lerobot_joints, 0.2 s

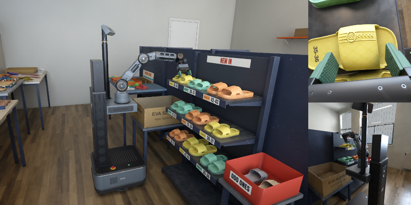R joints 14 32 62 142 -76 82, 586 -251 1124, 4 -62 -78, -100 -1 -5, 91. Torso joints 449. Base. Camera -359 -1817 1375, 37 89 -27, 93 -37 3
{"j1.pos": 14.5, "j2.pos": 32.0, "j3.pos": 62.1, "j4.pos": 142.3, "j5.pos": -75.5, "j6.pos": 82.2, "grip.pos": 97, "t1.pos": 448.8, "forward.pos": 0.0, "left.pos": 0.0, "turn_left.pos": 0.0}

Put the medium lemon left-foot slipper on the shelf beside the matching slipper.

{"j1.pos": 12.2, "j2.pos": 30.3, "j3.pos": 58.7, "j4.pos": 143.2, "j5.pos": -80.8, "j6.pos": 81.0, "grip.pos": 97, "t1.pos": 448.9, "forward.pos": 0.0, "left.pos": 0.0, "turn_left.pos": 0.0}
